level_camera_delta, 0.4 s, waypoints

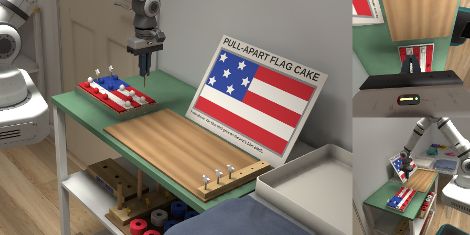R -72 650 1616, 0 100 -1, -77 0 -63, 6. Base. Camera 803, 2 45 89, 100 -5 0

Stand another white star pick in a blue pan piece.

R410500621501500500494 B500500500
